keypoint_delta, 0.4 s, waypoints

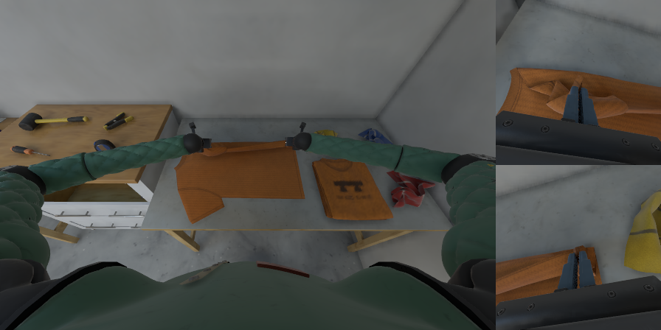R 258 697 692, 0 71 70, 100 0 0, 5. L -237 653 639, 0 71 70, 100 0 0, 3. Base. Head 0 53. Camera 1553, 0 80 60, 100 0 0

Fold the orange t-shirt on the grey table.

R500520489496498501505498501 L500557473494501500503501500 B500500500 E500500
